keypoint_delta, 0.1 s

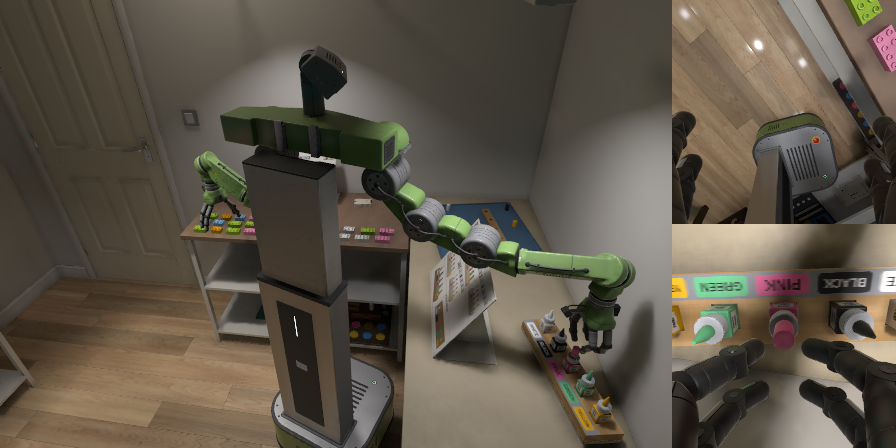R 635 913 774, 2 100 0, -1 0 100, 26, tips 18 -21 146, 18 21 146, -18 20 146, -18 -20 146. L -526 874 1449, 0 100 0, 74 0 67, 126, tips 18 74 147, 18 -74 147, -18 -74 147, -18 74 147. Base. Camera 1061, -3 54 84, 100 5 0

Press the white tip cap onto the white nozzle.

R500470526500499496500499505t500498500i500502500m500504501r500497500 L499501500 B500500500
